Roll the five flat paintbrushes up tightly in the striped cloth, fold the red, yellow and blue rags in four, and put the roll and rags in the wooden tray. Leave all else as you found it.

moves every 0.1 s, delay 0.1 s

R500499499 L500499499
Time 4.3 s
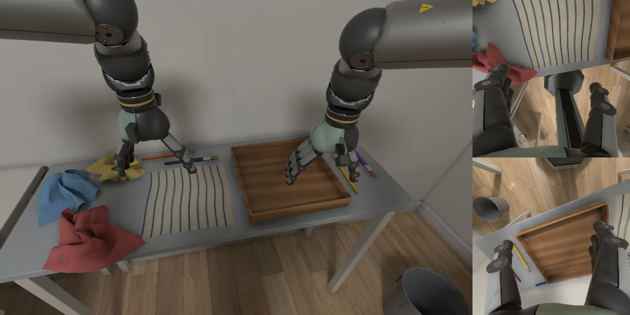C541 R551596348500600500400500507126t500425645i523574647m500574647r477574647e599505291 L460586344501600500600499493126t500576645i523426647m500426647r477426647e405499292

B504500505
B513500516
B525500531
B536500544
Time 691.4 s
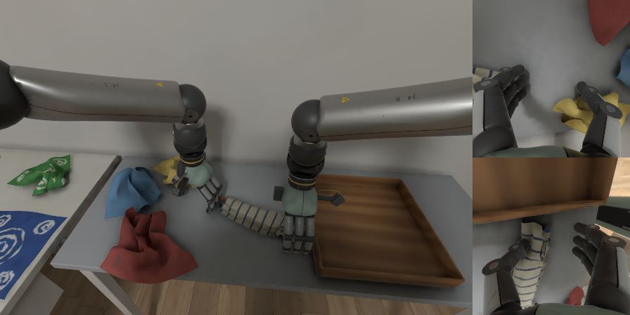C541 R537630329498596473493473404072t500454645i523544647m500544647r477544647e593527306 L473631359497600501408496538082t500551645i523452647m500451647r477452647e420531318

R498486502500501500500 L495487501499515499500t500494500i500505500m500505500r500505500
R497489504502502499500 L496487501499516499500t500493500i500504500m500504500r500504500
R495491505503503499500t500499500 L496487501500516499500t500502500i500501500m500501500r500501500
R494492505504504499500 L496487501500516499500t500498500i500505500m500505500r500505500
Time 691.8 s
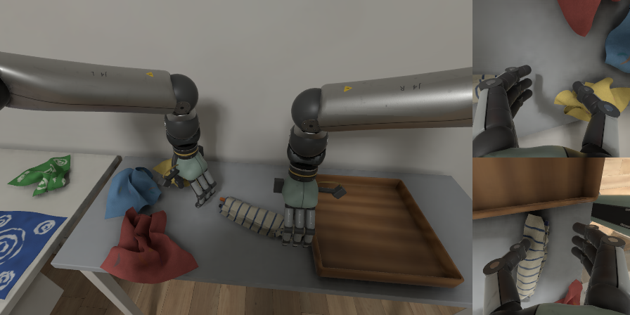C541 R536625331498597474491474404069t500456645i523542647m500542647r477542647e592524305 L471626360498600501418498557066t500545645i523460647m500460646r477460647e418527316

R494492506505505498500 L496487500499516500500t500498500i500501500m500501500r500501500
R494493506505505498500 L496487500499515500500t500495500
R493494506504504498500 L497488500499515499500t500498500i500501500m500501500r500501500
R493495506504504499500 L497489501500516499500t500494500i500503500m500503500r500503500
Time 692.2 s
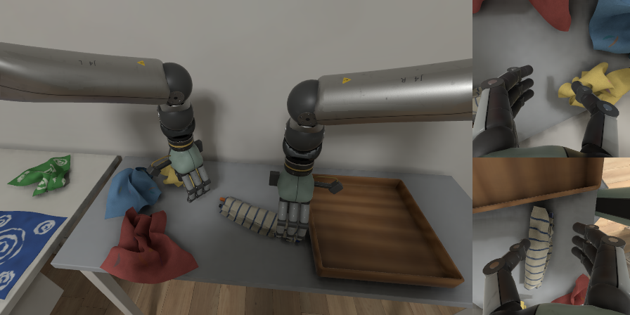C541 R533622334498598480484480403069t500456645i523542647m500542647r477543647e591522305 L469620361499600500434499575062t500543645i523462647m500463646r477462647e417523314

R492496507504505499500 L498491500500516500500t500498500i500499500m500499500r500499500
R491497508504505499500 L499493499500516500500i500499500r500499500
R489499508504505499500 L499493499500516500500m500498500
R489500508504505499500 L499494499500515500500r500499500
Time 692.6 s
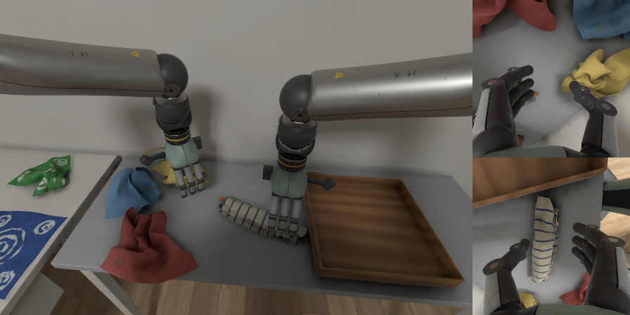C541 R530620338499599486477486404069t500456645i523542647m500542647r477543647e588521306 L468616361500600500454500589059t500540645i523463647m500463646r477463647e416520313

R489499508504505499500 L499495499500515501500
R489499508504506499500 L499494499500516501500
R489500508504506500500 L499494499500516500500
R489500508504505500500 L499494499500516500500
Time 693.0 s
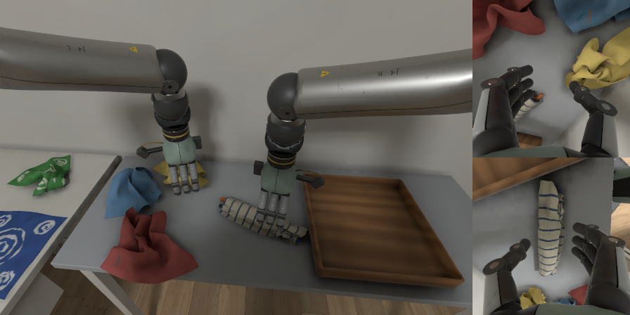C541 R525620342500600492469492405069t500456645i523542647m500542647r477543647e584522307 L468614361500600500476500597060t500540645i523463647m500462646r477462647e417518312

R490499507503505499500 L499495499500514500500
R491499506503504499500 L500495499500513500500
R493499505503503500500 L500496499500510500500
R496499503502502500500 L500496499500507500500
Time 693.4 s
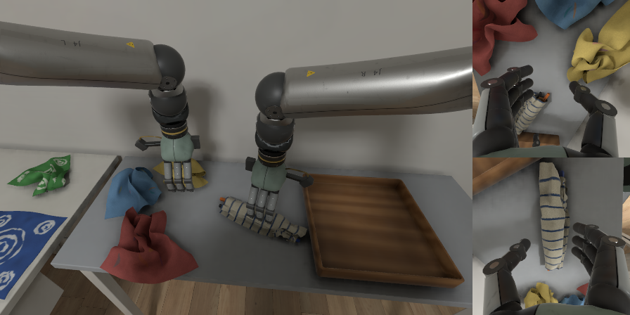C541 R520620345500600496462497407069t500456645i523542647m500542647r477543647e580522309 L467612361500600500498500600060t500540645i523463647m500462646r477462647e417516311

R499499501
L501499499500501500500
R500500499
hold
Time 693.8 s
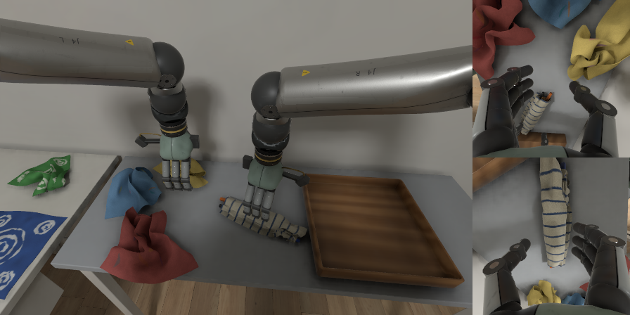C541 R519620346500600498461498408069t500456645i523542647m500542647r477543647e578523309 L467612362500600500505500600060t500540645i523463647m500462646r477462647e417516311

Ri500499500m500499500
R500500499500501500500t500504500i500496500m500496500r500496500
R500503499t500503500i500499500m500499500r500499500
R498507499501501500500t500507500i500497500m500497500r500496500
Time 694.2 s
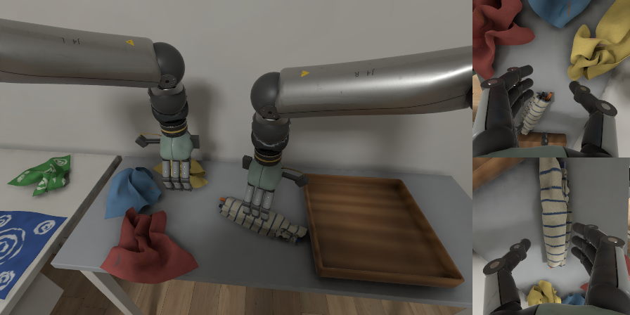C541 R519621346500600498460498408066t500457645i523541647m500541647r477541647e578523309 L467612362500600500505500600060t500540645i523463647m500462646r477462647e417516311

R497511500t500502500
R496515500501501500500t500504500i500497500m500497500
R496518500502501500500t500508499i500494500m500494500r500495500
R497518500t500499500i500499500m500499500r500499500e496510504
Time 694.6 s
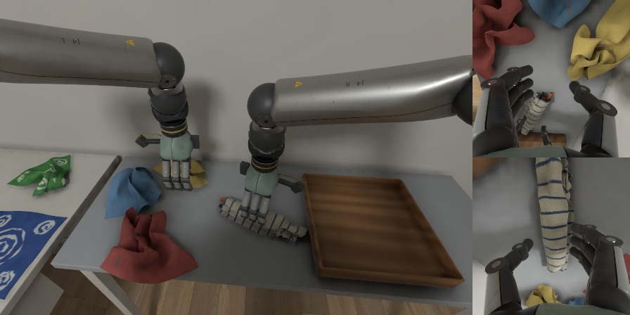C541 R517626347500600499459499409060t500461645i523538647m500538647r477538647e577526310 L467612362500600500505500600060t500540645i523463647m500462646r477462647e417516311

R499516499t500498500e497508503
R501512499e497508503
R501508499r500501500e499506502
R501504499
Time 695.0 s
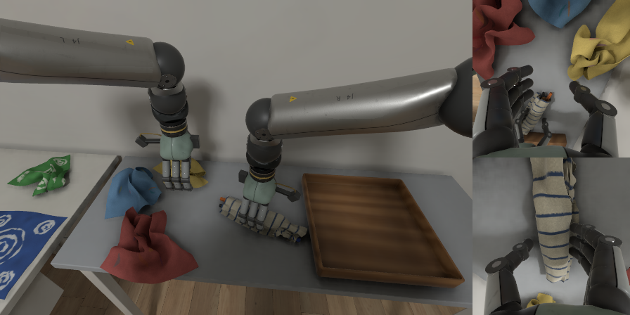C541 R516633347500600500459500409059t500461645i523537647m500537647r477537647e576529312 L467611361500600500505500600060t500540645i523463647m500462646r477462647e417516311

hold
R500499499
hold
Rr500499500
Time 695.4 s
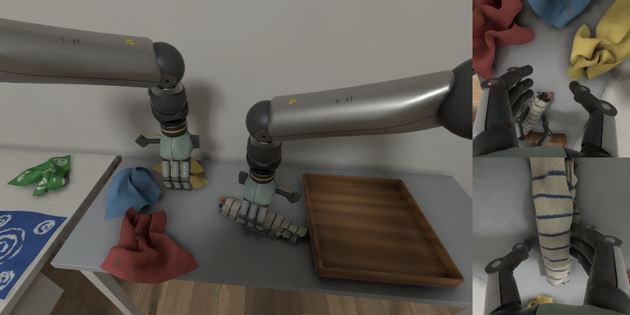C541 R516634347500600500459500409059t500461645i523537647m500537647r477538647e576530312 L467611361500600500505500600060t500540645i523463647m500462646r477462647e417515311

Rt500504500i500496500m500496500r500496500
R500500498t500505500i500495500m500495500r500495500
Ri500495500m500495500r500495500
R500500498t500505500i500495500m500495500r500495500
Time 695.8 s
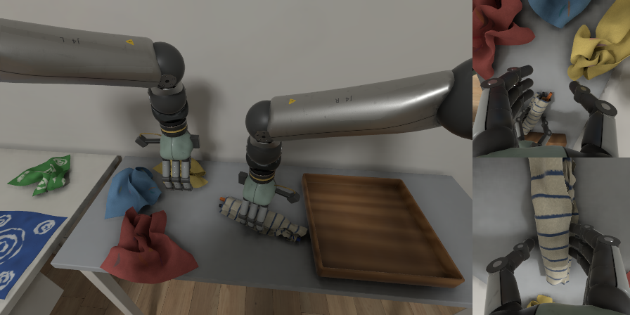C541 R516634347500600500459500409053t500464645i523534647m500534647r477534647e576530312 L467611362500600500505500600060t500540645i523463647m500462646r477462647e417515311

R500500498t500505500i500495500m500495500r500495500
R500500497t500505500i500495500m500495500r500495500
Rt500505500i500495500m500495500r500495500
R500499498t500505500i500495500m500495500r500495500
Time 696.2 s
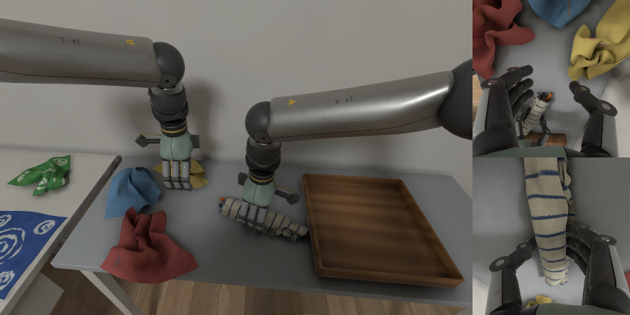C541 R516634346500600500459500409043t500469645i523529647m500529647r477529647e576530312 L467611362500600500505500600060t500540645i523463647m500462646r477462647e417515311

R500499498t500505500i500495500m500495500r500495500
Rt500505500i500495500m500495500r500495500
Rt500505500i500495500m500495500r500495500
Rt500505500i500495500m500495500r500495500
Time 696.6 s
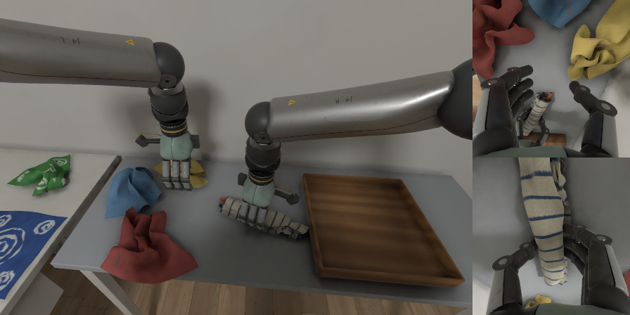C541 R516634346500600500459500409032t500474645i523524647m500523647r477523647e576530312 L467611362500600500505500600060t500540645i523463647m500462646r477462647e417516311

Rt500505500i500495500m500495500r500495500
Rt500506500i500494500m500494500r500494500
Rt500506500i500494500m500494500r500494500
Rt500506500i500494500m500494500r500494500
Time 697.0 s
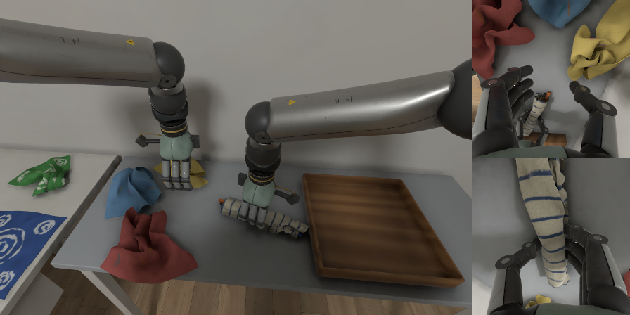C541 R516634346500600500459500409025t500476646i523520647m500519647r477518647e576530312 L467611362500600500505500600060t500540645i523463647m500462646r477462647e417516311

Rt500502499i500494499m500493499r500493499
Ri500493499m500493499r500493499
Ri500493499m500493499r500492499
Ri500493499m500493499r500493499
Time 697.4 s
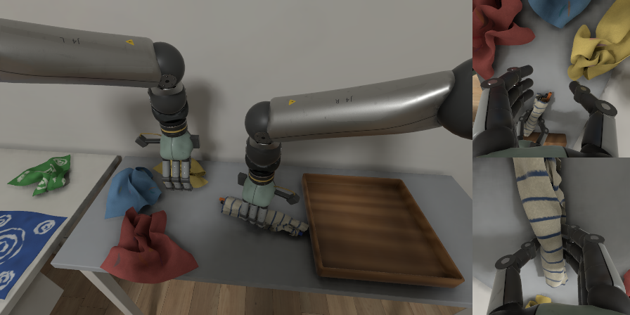C541 R516634346500600500459500409023t500474646i523516647m500514647r477514647e576530312 L467611362500600500505500600060t500540645i523463647m500462646r477462647e417516311

Rt500504499i500493499m500493499r500493499
Rt500504499i500493499m500493499r500492499
Ri500498499m500497499r500497499
Rt500508497i500496498m500496498r500495497
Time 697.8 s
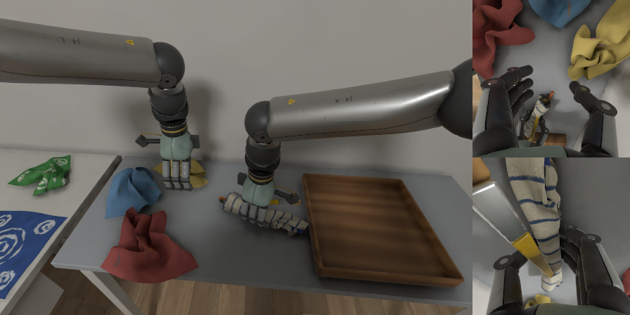C541 R516633346500600500459500409022t500472646i523512648m500511648r477511648e576530312 L467611362500600500505500600060t500540645i523463647m500462646r477462647e417516311

Rt500512497i500495498m500494498r500494497
Rt500512497m500494498
hold
hold
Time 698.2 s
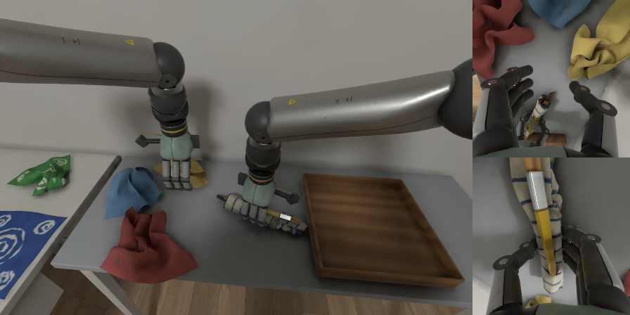C541 R516634346500600500459500409022t500472646i523512647m500511647r477510647e576530312 L467611362500600500505500600060t500540645i523463647m500462646r477462647e417516311

hold
hold
hold
hold
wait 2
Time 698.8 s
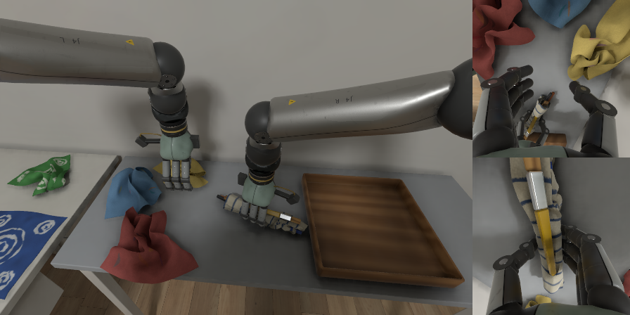C541 R516634346500600500459500409021t500472646i523512647m500511647r477510647e576530312 L467611362500600500505500600060t500540645i523463647m500462646r477462647e417516311

hold
R500497499
R500494499
R500487501
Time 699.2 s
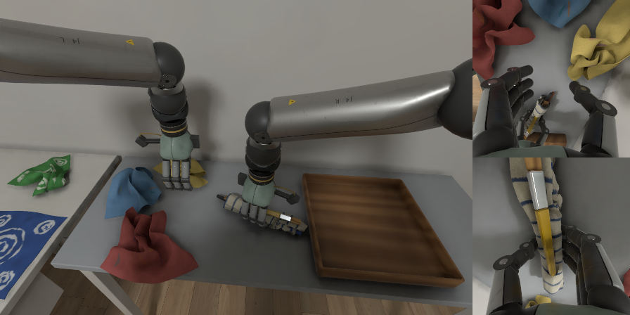C541 R516633346500600500459500409021t500472646i523512647m500511647r477510647e576530312 L467611362500600500505500600060t500540645i523463647m500462646r477462647e417516311

R500482504
R499480509501498500500
R498480514503495500500
R499483518503494500500
